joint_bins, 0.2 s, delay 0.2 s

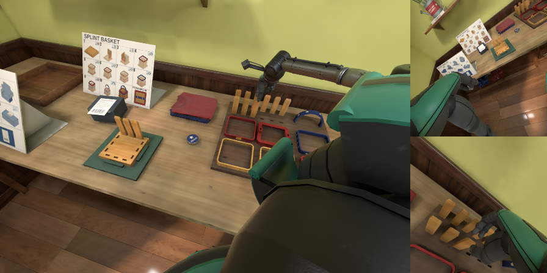R joints 111 100 -120 86 55 -54 61, 376 -697 136, -1 0 -100, 50 -86 0, 20, tips 15 29 124, 24 64 125, 6 64 125, -10 40 66, -21 39 60. L joints -14 94 58 86 119 -103 -37, 361 456 487, 0 1 -100, -66 75 1, 96, tips 15 12 123, 21 -106 124, 4 -106 125, -13 -107 122, -28 -104 102. Torso joints 310. Base. Head -44 45. Camera 85 -57 566, 47 -49 -73, -69 -72 4

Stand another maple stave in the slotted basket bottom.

127 127 126 127 128 131 129 53 128 128 128 128 128 128 128 128 128 128 128 128 128 128 128 128 128 128 128 128 128 128 255 128 128 128 128 128 128 128 128 128 128 128 128 128 128 128 128 128 128 128 128 128
